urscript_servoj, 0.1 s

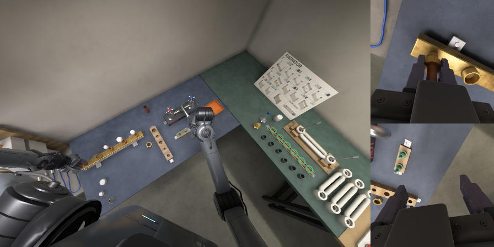R joints 19 -9 -37 84 17 -106 22, 462 32 231, 0 0 -100, 0 -100 0, 94. L joints -5 91 -89 85 4 5 162, 18 652 89, 0 0 -100, 95 -32 0, 27. Torso joints 638. Base. Head 22 69. Camera 212 21 945, 34 14 -93, 37 -93 0
servoj([0.3375, -0.1646, -0.6530, 1.4658, 0.2958, -1.8431, 0.3815]) # right
rq_move(0) # right
servoj([-0.0924, 1.5820, -1.5520, 1.4847, 0.0737, 0.0929, 2.8215]) # left
rq_move(181) # left
set_torso([0.638])
set_base([0.000, 0.000, 0.0000])
set_head([0.3824, 1.1992])

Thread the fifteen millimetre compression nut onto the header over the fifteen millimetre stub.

servoj([-0.0920, 1.5623, -1.5499, 1.4645, 0.0712, 0.0914, 2.8208]) # left
rq_move(254) # left
set_base([0.000, 0.000, -0.0003])
set_head([0.3845, 1.1991])
